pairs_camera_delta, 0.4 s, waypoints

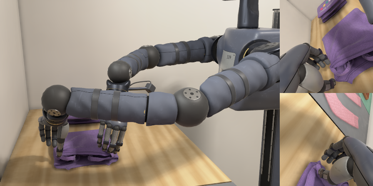R -78 157 951, -24 91 35, 15 39 -91, 20, tips 15 29 124, 21 64 126, 4 64 126, -12 65 121, -28 67 109. L -232 156 925, -12 92 37, 28 39 -88, 35, tips 15 -22 125, 21 -72 126, 4 -72 126, -13 -73 122, -27 -74 109. Base. Camera 1226, -2 -97 -23

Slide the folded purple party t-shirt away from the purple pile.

R: position x=-2 y=+28 z=+9 rotation rx=+0.3 ry=+0.6 rz=+0.0 grip=+1 thumb thumb_x=+0 thumb_y=-1 thumb_z=+0 index index_x=+0 index_y=+0 index_z=+0 middle middle_x=+0 middle_y=+0 middle_z=+0 ring ring_x=+0 ring_y=+0 ring_z=+0 little little_x=+0 little_y=+0 little_z=+0 | L: position x=+1 y=+34 z=+11 rotation rx=-0.8 ry=+0.6 rz=+0.0 grip=-1 thumb thumb_x=+0 thumb_y=+0 thumb_z=+0 index index_x=+0 index_y=+0 index_z=+0 middle middle_x=+0 middle_y=+0 middle_z=+0 ring ring_x=+0 ring_y=+0 ring_z=+0 little little_x=+0 little_y=+0 little_z=+0 | base forward=+0 left=+0 turn_left=+0.0
